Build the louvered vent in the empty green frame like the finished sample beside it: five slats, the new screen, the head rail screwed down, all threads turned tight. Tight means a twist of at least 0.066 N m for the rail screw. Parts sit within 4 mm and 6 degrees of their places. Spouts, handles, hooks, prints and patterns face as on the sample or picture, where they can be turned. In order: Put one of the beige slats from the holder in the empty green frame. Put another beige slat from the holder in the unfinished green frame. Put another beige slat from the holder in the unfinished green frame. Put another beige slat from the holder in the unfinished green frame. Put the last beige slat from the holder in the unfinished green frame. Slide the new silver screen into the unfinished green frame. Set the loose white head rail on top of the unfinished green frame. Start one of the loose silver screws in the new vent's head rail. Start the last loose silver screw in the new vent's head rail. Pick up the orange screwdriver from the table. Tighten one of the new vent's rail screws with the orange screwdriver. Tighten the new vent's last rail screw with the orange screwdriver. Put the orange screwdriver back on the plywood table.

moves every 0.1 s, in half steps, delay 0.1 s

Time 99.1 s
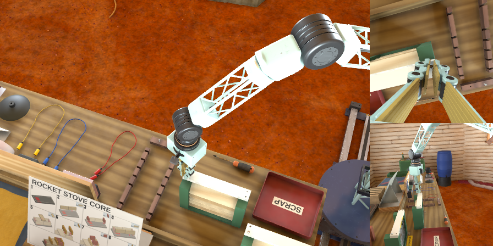C556 R502893457499600500432499574007e593737480

R502516500500586498500
R502516502500586498500
R502516502500586500500
R502516502500586500500
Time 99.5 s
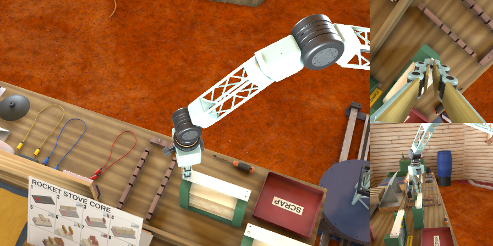C556 R502893457499600500488500599007e593737480

R502516500500586500500
R502516500500586498500
R502516500500586498500
R502516502500586498500
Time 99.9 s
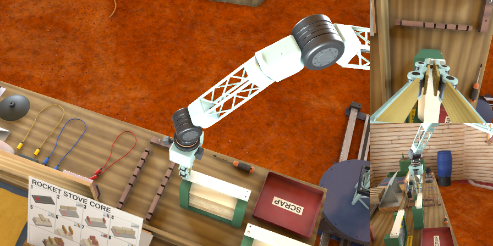C556 R502893457499600500541500591007e593737479

R502516502500586500500
R500510500500586502500
R500500500500586502500
R500502500498584500500
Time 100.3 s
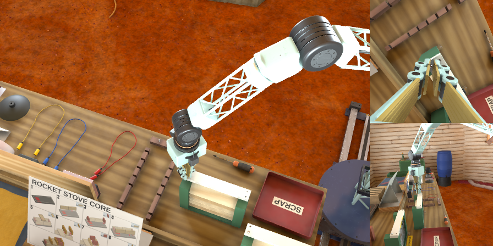C556 R502895457499600501591500542007e593738479

R500500500498584500500
R500500500500584500500
R500500500500586500500
R500502500500584500500
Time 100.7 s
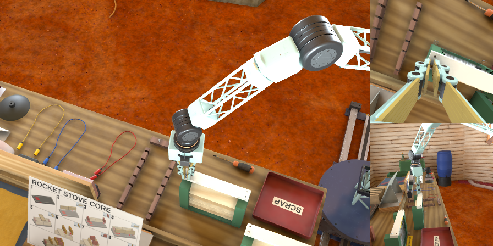C556 R502895457500600500598500481007e593738480

R500502500500584500500
R500502500500584500500
R500502500500584500500
R500502500500562502500
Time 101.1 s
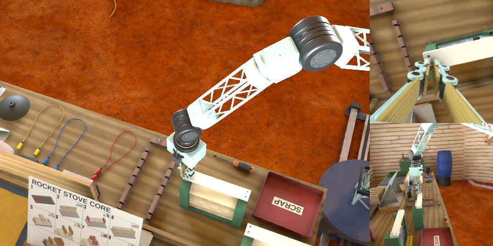C556 R502895457500600500569500427007e593738479

R500502500500530502500
hold
hold
R498502500500498500513
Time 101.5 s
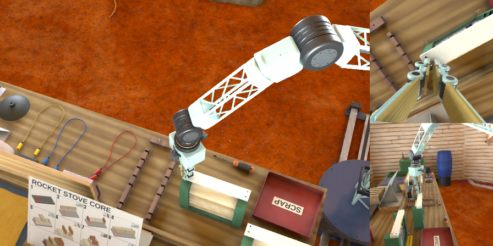C556 R502895457499600500552501415007e593738479

R498502500500500500500
hold
hold
hold
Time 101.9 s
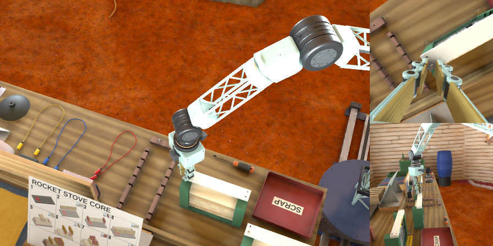C556 R502895457499600500552501414020e593738479

hold
R500460502500496500500
R496424511500488500500
R486430540500466500500
R475474568500444498500
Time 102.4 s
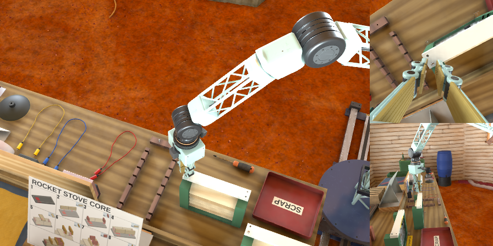C556 R502887458499600501555501416020e595733480

R468510584500432498500
R469512586500428498500
R470512584500428500500
R468520584500428500500
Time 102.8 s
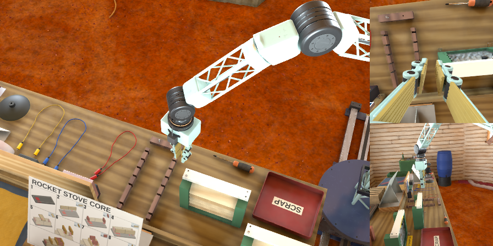C556 R496884473500600500586500449020e592734490

R470520580500428502500
R469524578500428502500
R468536574502428502500
R470540572502426502500
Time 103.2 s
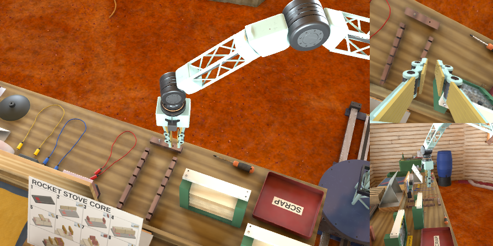C556 R489889490500600499600500500020e588740501

R469548566500426502500
R468554562500426502500
R469566557500426502500
R468570554501426504500
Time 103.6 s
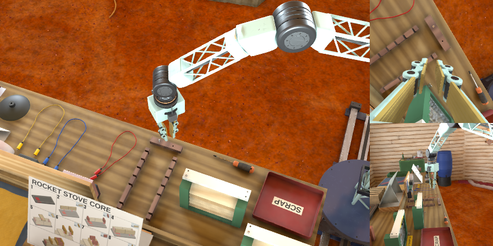C556 R483898505501600499586499552020e583753510

R468574552501426504500
R468574552501426504500
R467576550501426504500
R469578547501428504500
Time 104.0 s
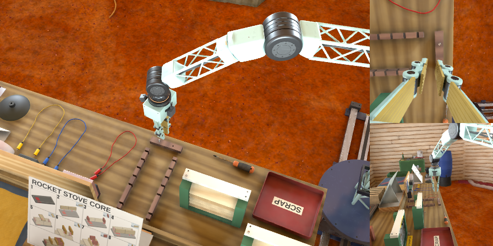C556 R476913516502600499546500589020e578771516

R475588538501442504500
R483592524501462504500
R490566512501480504500
R495532503
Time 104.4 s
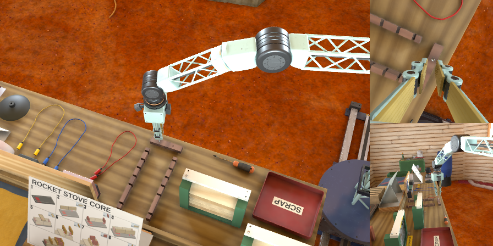C556 R472928523502600499508501600020e575793521

R498504500
hold
hold
hold
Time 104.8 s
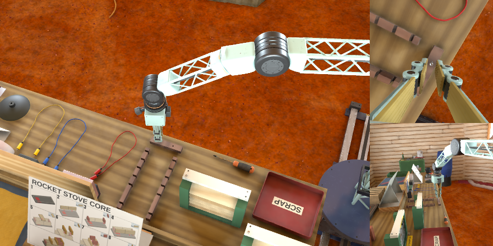C556 R471935524501600499502501600020e575796521

R500500498
hold
hold
hold
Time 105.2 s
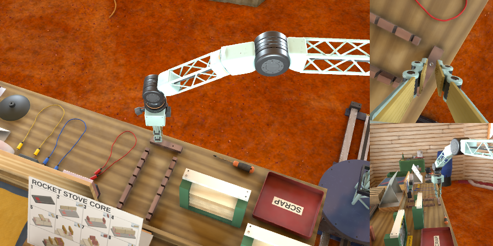C556 R471935524500600500502500600020e575796521

R500512502
R502522502
R502530502502500502500
R500524502
R500512500
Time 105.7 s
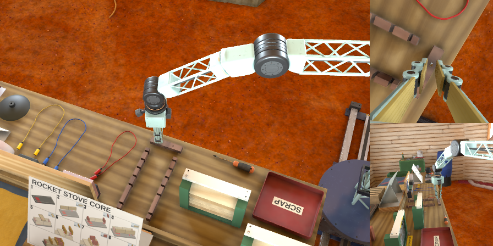C556 R471939525500600500502500600020e575798521

hold
R500500500
hold
hold
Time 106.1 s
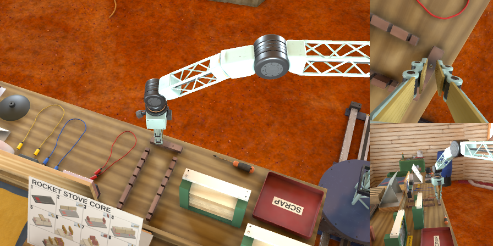C556 R471940525500600501502499600020e575799521

hold
R500498500500500500480
hold
hold
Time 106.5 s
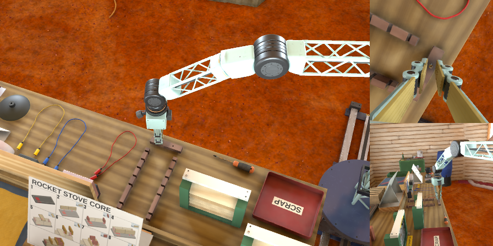C556 R471941525500600501502499600020e575799521

hold
hold
hold
hold
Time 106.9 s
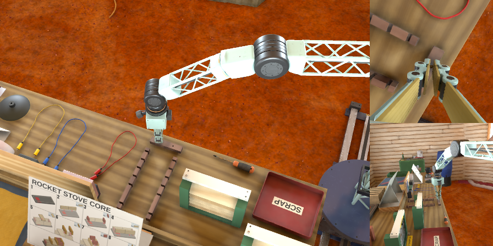C556 R471940525500600501502499600007e575799521

hold
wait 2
R500456500
R503412495500498500500
R516388480500484498500
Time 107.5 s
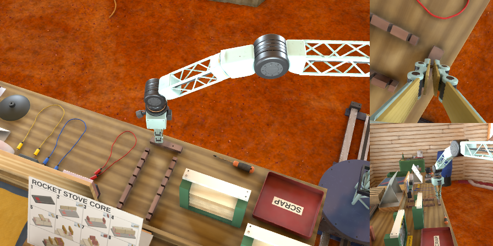C556 R471940525500600501502499600007e575796521

R533406464499468496500
R549420451501448494500
R556420444501436494500
R557424439501430494500
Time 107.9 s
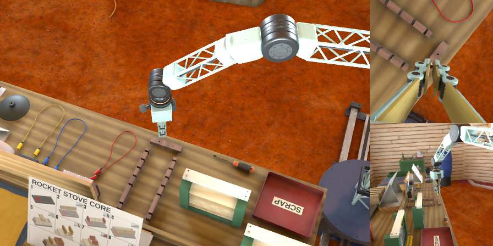C556 R477918518498600500481500598007e578770517

R557428441500428492500
R557424441499428494500
R557424441499428496500
R559428439499428496500
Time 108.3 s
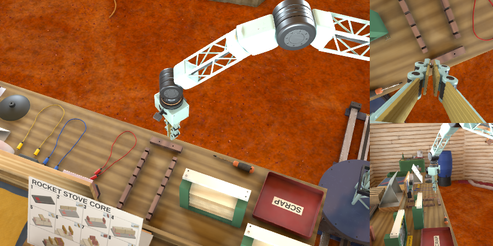C556 R489902506499600501435499576007e585747510

R559430439499428496500
R560436436499426496500
R565444431499424496500
R569458428502422498500
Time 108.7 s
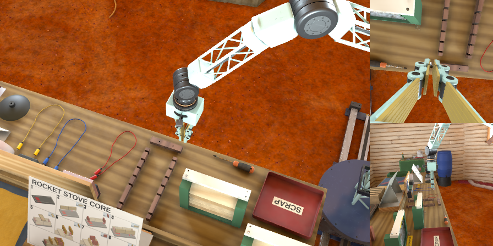C556 R501887494498600500405498532007e594728502

R570470426501422496500
R572482424501422496500
R576492421501422494500
R577498419499424494500
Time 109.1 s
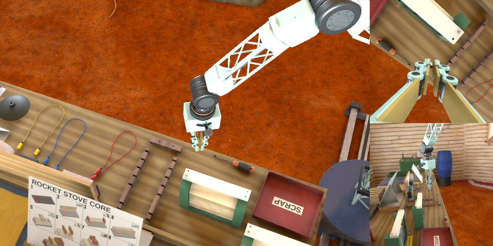C556 R516880479498600501403498476007e603715493

R577500421499424494500
R576500421499424496500
R576502421499422496500
R576502421499424496500
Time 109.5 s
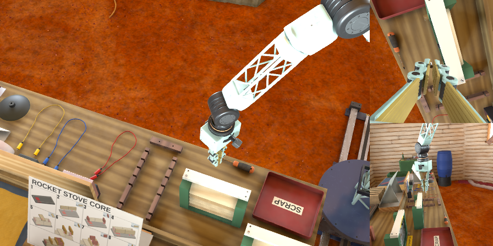C556 R532880462499600501431500428007e610708482

R576502421499424496500
R576502421499424496500
R572504424500426498500
R562522436500440498500
